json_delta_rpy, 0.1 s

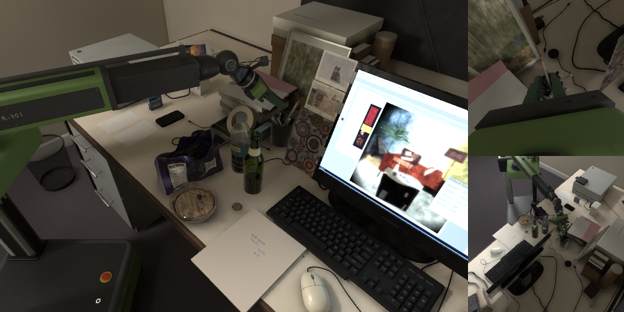R 899 359 175, 70 20 -68, 27 -96 0, 24. Camera 751 -583 766, -1 75 -66, 100 1 -1

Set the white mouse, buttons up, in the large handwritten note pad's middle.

{"arm": {"position": {"x": 0.0, "y": 0.1, "z": 10.7}}}
